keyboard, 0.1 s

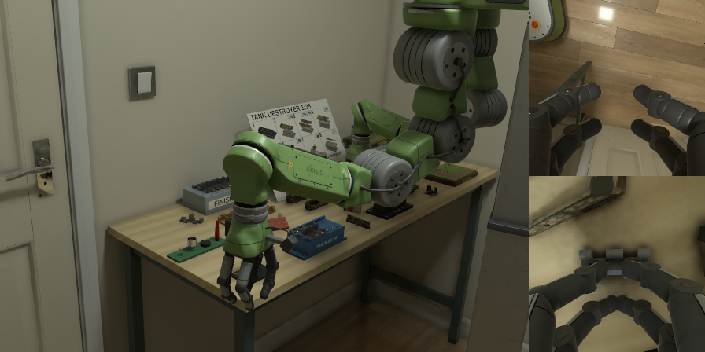R 335 631 1766, 0 100 1, 90 0 43, 6, tips 18 -13 146, 18 10 146, -18 5 145, -18 -5 145. L -12 523 867, 0 100 0, -55 0 -83, 29, tips 18 22 146, 18 -23 147, -18 -22 146, -18 22 146. Base. Camera 658, 1 33 95, 100 -3 0

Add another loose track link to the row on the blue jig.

R> r14 x6
